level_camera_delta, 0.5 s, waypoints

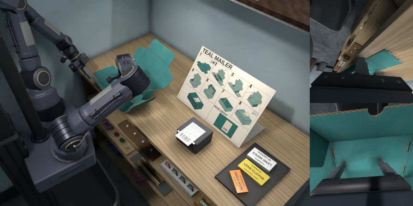R -148 1029 1088, 0 100 0, -55 0 83, 100. L -369 1006 1224, 49 85 -19, 36 0 93, 0. Base. Camera 1043, 0 71 71, 100 1 0

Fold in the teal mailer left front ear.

R499512499499500500501 L490506493500500503500 B500500500
